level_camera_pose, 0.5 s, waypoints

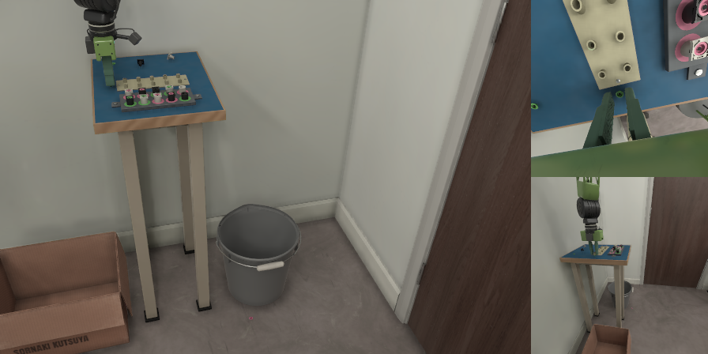R -393 594 1239, 0 100 0, 28 0 -96, 20. Camera 1401, 2 58 81, 100 -4 0
R402648560500600500528500404020

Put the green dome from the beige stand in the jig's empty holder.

R402650560
